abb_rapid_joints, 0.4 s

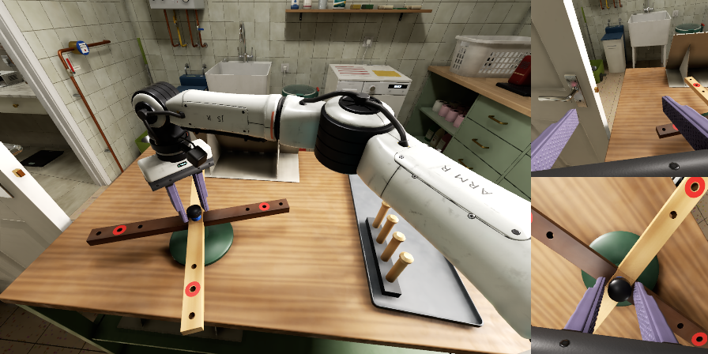R joints 95 -3 -92 56 -85 91 -144, 533 38 117, 1 -1 -100, -39 92 -1, 43. L joints -7 61 51 134 -104 78 14, 450 397 331, 89 -16 -42, -17 -98 0, 128. Torso joints 342. Base. Camera 152 -25 502, 74 -23 -63, -30 -95 0
T_ROB_R: MoveAbsJ [94.8,-2.7,-92.4,56.0,-85.1,90.6,-144.3], vmax, fine, tool0;
T_ROB_R: g_MoveTo 43.3;
T_ROB_L: MoveAbsJ [-6.5,60.7,51.0,133.8,-103.5,77.6,13.7], vmax, fine, tool0;
T_ROB_L: g_MoveTo 128.0;
Set_torso [342.0];
Set_base [0.0,0.0,0.0];

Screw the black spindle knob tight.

T_ROB_R: MoveAbsJ [94.8,-2.7,-92.4,56.0,-85.1,90.6,-142.7], vmax, fine, tool0;
T_ROB_R: g_MoveTo 0.0;
